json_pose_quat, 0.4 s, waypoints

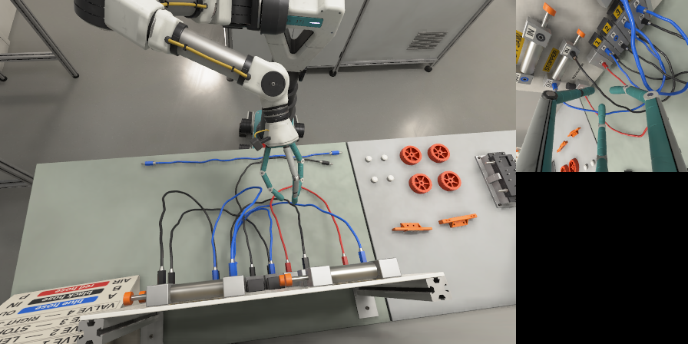R 575 -11 213, 70 28 -66, -61 -25 -75, 35, tips 0 -23 200, 21 12 200, -21 12 200. Base. Camera 797 -125 904, -38 3 -93, -6 100 6
{"arm": {"position": [0.575, -0.011, 0.213], "rotation": [0.341, -0.756, 0.506, -0.236], "gripper": 0.035, "thumb": [0.000, -0.023, 0.200], "index": [0.021, 0.012, 0.200], "middle": [-0.021, 0.012, 0.200]}, "base": [0.000, 0.000, 0.000]}

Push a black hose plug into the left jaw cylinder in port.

{"arm": {"position": [0.469, 0.060, 0.203], "rotation": [0.261, -0.894, 0.350, -0.103], "gripper": 0.034, "thumb": [0.000, -0.024, 0.200], "middle": [-0.021, 0.012, 0.199]}}
